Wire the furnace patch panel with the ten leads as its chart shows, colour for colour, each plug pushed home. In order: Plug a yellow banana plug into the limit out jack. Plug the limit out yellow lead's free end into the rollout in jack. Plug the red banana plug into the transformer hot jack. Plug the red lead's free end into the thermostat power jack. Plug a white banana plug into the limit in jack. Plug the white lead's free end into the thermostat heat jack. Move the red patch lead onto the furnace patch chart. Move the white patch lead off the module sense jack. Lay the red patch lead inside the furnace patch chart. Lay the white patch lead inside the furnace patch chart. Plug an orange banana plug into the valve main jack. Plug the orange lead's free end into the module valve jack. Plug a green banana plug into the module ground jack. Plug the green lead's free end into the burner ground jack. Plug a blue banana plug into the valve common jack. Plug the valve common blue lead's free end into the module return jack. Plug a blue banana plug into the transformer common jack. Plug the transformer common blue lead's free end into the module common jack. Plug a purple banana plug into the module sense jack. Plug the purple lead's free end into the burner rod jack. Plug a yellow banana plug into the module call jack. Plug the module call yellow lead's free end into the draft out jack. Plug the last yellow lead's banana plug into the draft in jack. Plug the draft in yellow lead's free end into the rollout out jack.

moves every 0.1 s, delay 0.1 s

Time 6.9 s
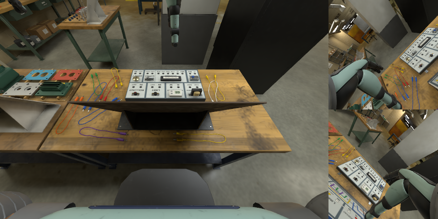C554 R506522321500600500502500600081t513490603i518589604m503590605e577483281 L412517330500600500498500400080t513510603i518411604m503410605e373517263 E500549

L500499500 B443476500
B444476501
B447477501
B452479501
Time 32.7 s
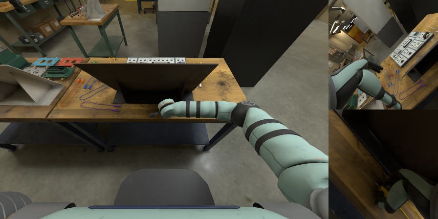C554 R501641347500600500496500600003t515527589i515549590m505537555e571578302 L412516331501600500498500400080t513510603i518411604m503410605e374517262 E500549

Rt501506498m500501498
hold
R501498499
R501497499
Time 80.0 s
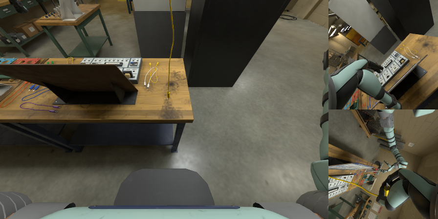C554 R516493347450547573417500444000t515533590i517541591m506538552e593523299 L412517331500600500498500400080t513510603i519411604m504410605e374517262 E500549

hold
hold
Rt501506496
hold
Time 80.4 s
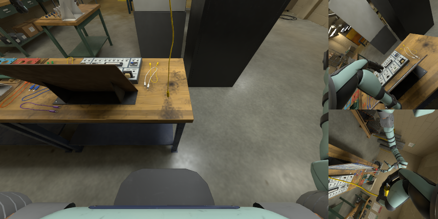C554 R516493347450547573417500444000t515533590i517541591m506538552e593523299 L412517331500600500498500400080t513510603i520411604m506410605e374517262 E500549

Rt501507496
L503499498t500496501i500507501m500504500
L507500499501500499500t500491501i500513501m500510500
L515502500502500497500t500489501i500514501m500512500
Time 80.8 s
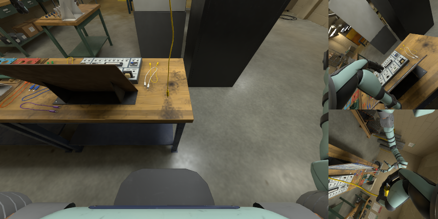C554 R516493347450547573417500444000t515533590i517541591m506538552e593523299 L412517331501600500498500400080t513508604i520415605m505413605e374517262 E500549

L525505501503499494500t500487500i500511500m500512500
L535508501504499492500t500489500i500511500m500512500
L542511502504499490500t500489500i500510500m500512500
L547512502505499489500t500496500i500501500m500502500
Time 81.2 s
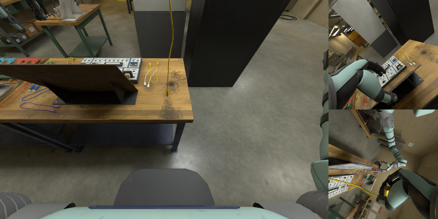C554 R516493347450547573417500444000t515533590i517541591m506538552e593523299 L425520332510599505500505400052t513494605i520431606m505428605e374518263 E500549

L547512502505499489500t501482498i500507499m500507499
L547513502505500489500t500498500i500502500m500504500
L545515503505500489500i500501500m500503500
L543519503504499491500t499503500i500499500m500502500
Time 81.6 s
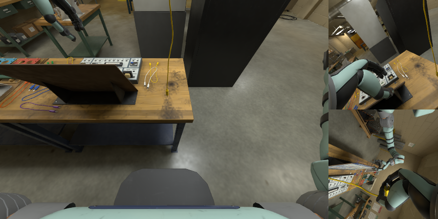C554 R516493347450547573417500444000t515533590i517541591m506538552e593523299 L446527333526596512502512401035t513484604i520436605m505435605e376520270 E500549

L539525503503499493500m500501500
L534530504503500495500t500499500i500501500
L530535504
L527538504
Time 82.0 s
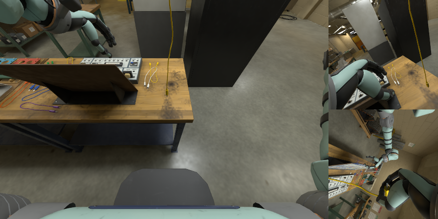C554 R516493347450547573417500444000t515533590i517541591m506538552e593523299 L463539336534592517505516401037t513486604i520436605m505436605e381524279 E500549

L523540504500500499500
L520542504
L515544503
L510545503
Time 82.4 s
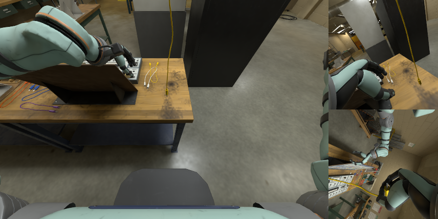C554 R516493347450547573417500444000t515533590i517541591m506538552e593523299 L472558338535592516505516401037t513486604i520436605m505436605e386533289 E500549

L506547502
L503546502
L502541502
L501532501501500500500
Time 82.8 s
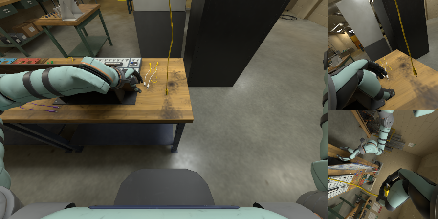C554 R516493347450547573417500444000t515533590i517541591m506538552e593523299 L475579339535592516505516401037t513486604i520436605m505436605e388547292 E500549

L500521500
L501512500
hold
hold
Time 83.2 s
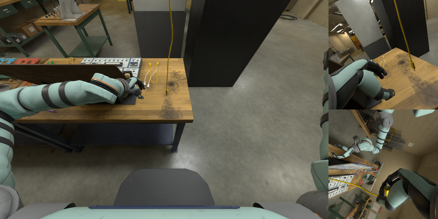C554 R516493347450547573417500444000t515533590i517541591m506538552e593523299 L475588340535592517505516401037t513486604i520436605m505436605e388555291 E500549

hold
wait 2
L500497498
hold
hold
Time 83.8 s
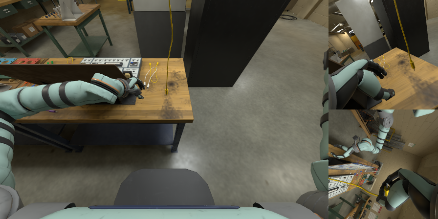C554 R516493347450547573417500444000t515533590i517541591m506538552e593523299 L475588340535592517505517401037t513486604i520436605m505436605e388555291 E500549

hold
hold
hold
hold
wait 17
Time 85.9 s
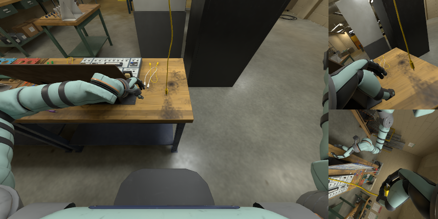C554 R516493347450547573417500444000t515533590i517541591m506538552e593523299 L475588340535592517505517401037t513486604i520436605m505436605e388555291 E500549

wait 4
L506503504t500498500i500502500m500502500
L514508511t500496500
L522512517t500498500
L528516522t500495500i500503500m500502500
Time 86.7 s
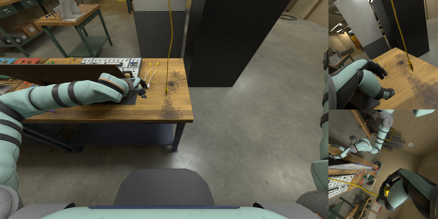C554 R516493347450547573417500444000t515533590i517541591m506538552e593523299 L480591344535592517505516401033t513484604i520438605m505437605e391557294 E500549

L530517524t500501500i501500500m500500501
L529516522t500499500i500502500m500502500
L527512517t500496499i500502499m500502499
L524508511t500499500i500501500m500502500
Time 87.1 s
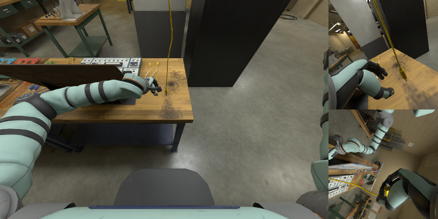C554 R516493347450547573417500444000t515533590i517541591m506538552e593523298 L492599353535592516505516401031t513482604i520439605m505439605e404564301 E500549

L521503505
L519499501500500499500
L515498499
L510498498
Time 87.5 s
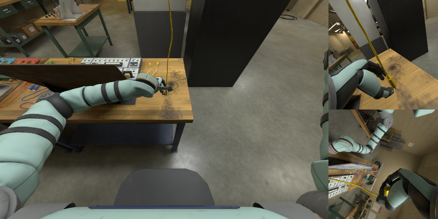C554 R516493347450547573417500444000t515533590i517541591m506538552e593523299 L502600356536592516505515401029t513481604i520440605m505440606e414567305 E500549

hold
L501498499
Lt500498500i500503500m500504500
Lt500495500i500505500m500506500
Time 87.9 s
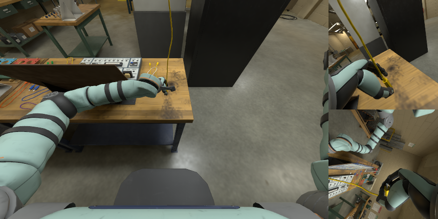C554 R516493347450547573417500444000t515533590i517541591m506538552e593523299 L504600356536592516505516401029t513481604i520440605m505440606e417568305 E500549

Li500505500
Lt500496500i500505500m500506500
Lt500496500i500505500m500506500
Lt500496500i500505500m500506500
